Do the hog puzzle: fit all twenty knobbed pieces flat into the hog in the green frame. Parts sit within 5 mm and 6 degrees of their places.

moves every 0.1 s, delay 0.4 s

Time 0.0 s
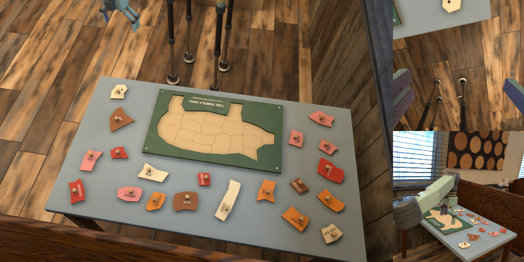C559 R424709499500600500407500536120e399670583

hold
B503499501
B509496503
B519493506
B529489509
B538486512
B545483515
B552481517
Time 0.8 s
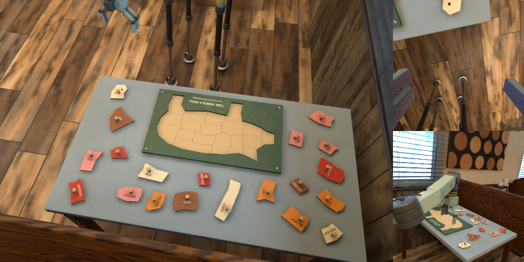C559 R423709495500600500406500535120e397670579

B558478518
B563477519
B565476521
B567476522
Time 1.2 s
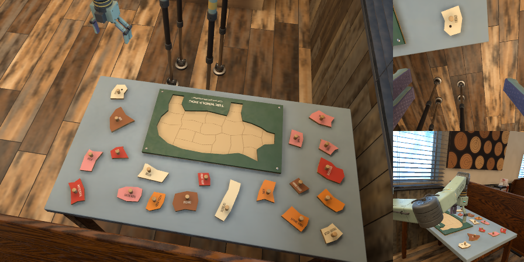C559 R417709480500600500405500532120e390670566

B565477521
B563477520
B560478519
B557479518
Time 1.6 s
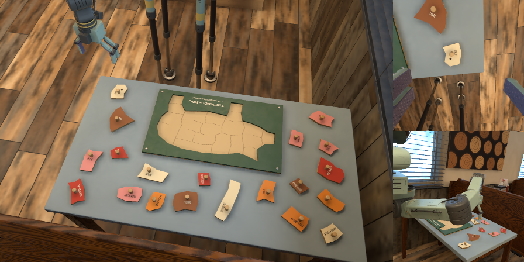C559 R408709453500600500404500526120e376670538

B551481516
B544483514
B536486512
B526491509
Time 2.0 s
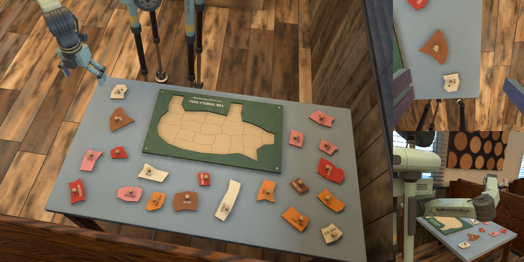C559 R400709423500600500402500520120e362670502

B517494506
hold
hold
hold
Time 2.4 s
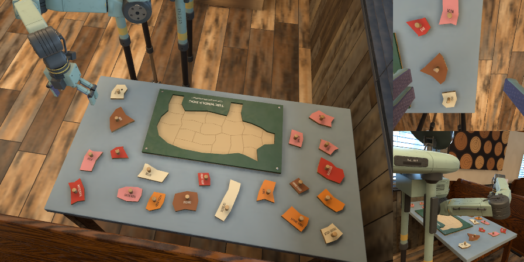C559 R397709408500600500401500517120e356670487

hold
hold
hold
hold
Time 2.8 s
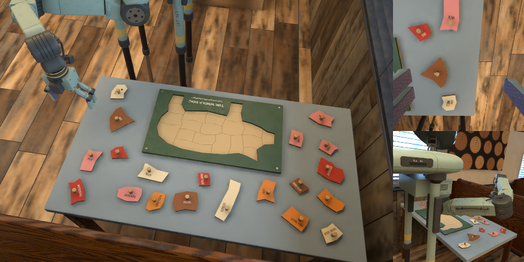C559 R397709406500600500401500516120e355670483

R507506504500501500460e501492505
R514513509500503500460e502486508
R522522515500504500460e500493508
R526529518500505500460e497505505
R529540519500506500460e497510501
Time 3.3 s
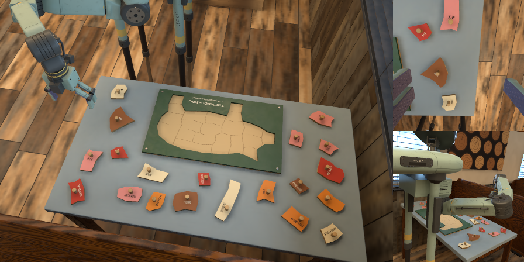C559 R396709405500600500401500516120e355670483

R529544519500507500460
R527546518500507499460
R523545515500506499460
R516540511500505499460
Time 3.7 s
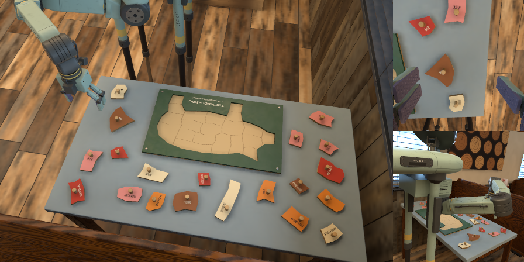C559 R406720412499600500403499523096e355668485

R511533507500504499464
R506523504500503500500
R503514502500502500500
R501506501
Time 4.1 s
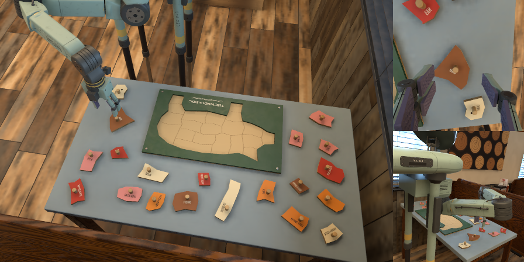C559 R417739419499600500405499532059e354675483

R500502500
hold
hold
R498506503
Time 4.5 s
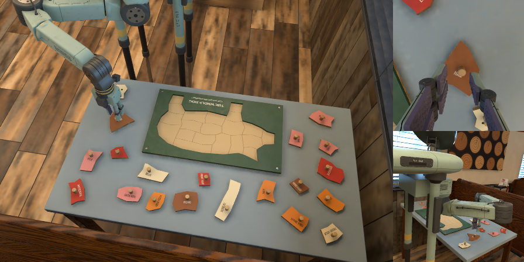C559 R419748420500600500407500536028e353678481

R497511506
R497514506
R498514503
R499515501
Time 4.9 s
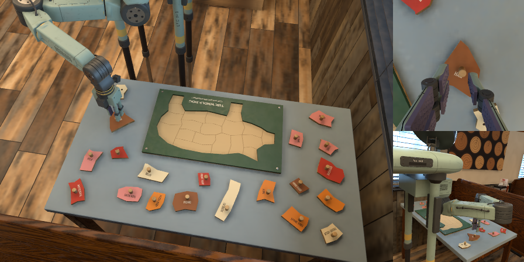C559 R419749421500600500407500536028e353678482

R500516500500500500495
R500512500
R500507500
hold
